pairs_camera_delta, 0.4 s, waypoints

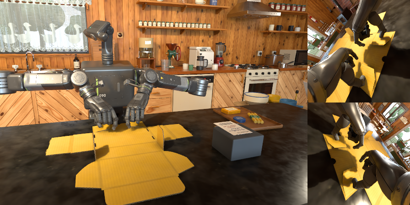R -196 103 873, 7 97 21, 84 5 -53, 41, tips 15 8 118, 15 86 119, 6 43 75, -10 40 66, -21 39 59. L -87 95 907, -5 98 17, 37 -15 92, 41, tips 15 -9 118, 15 -86 119, 6 -43 75, -10 -40 66, -21 -39 59. Base. Camera 353, 1 -96 -27

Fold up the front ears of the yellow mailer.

R: position x=-30 y=-46 z=-23 rotation rx=-1.4 ry=-4.1 rz=-4.2 grip=+1 thumb thumb_x=+1 thumb_y=+0 thumb_z=+0 middle middle_x=+0 middle_y=+0 middle_z=+0 ring ring_x=+0 ring_y=+0 ring_z=+0 little little_x=+0 little_y=+0 little_z=+0 | L: position x=+30 y=-51 z=-4 rotation rx=-2.9 ry=+4.8 rz=+3.0 grip=+1 thumb thumb_x=+1 thumb_y=+1 thumb_z=+0 middle middle_x=+0 middle_y=+0 middle_z=+0 ring ring_x=+0 ring_y=+0 ring_z=+0 little little_x=+0 little_y=+0 little_z=+0 | base forward=+0 left=+0 turn_left=+0.0
